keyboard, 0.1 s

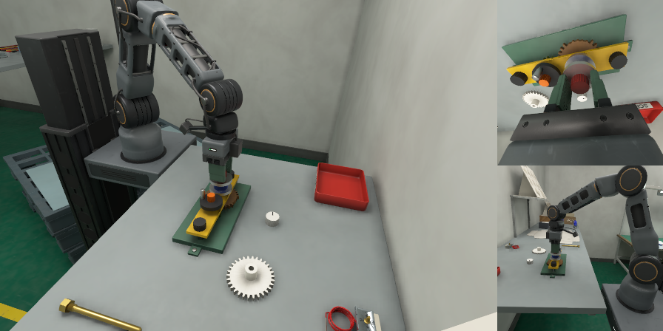R -50 376 569, 0 100 0, 28 0 96, 34. Base. Camera 482, 3 53 85, 100 -5 0

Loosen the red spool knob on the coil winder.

> e12
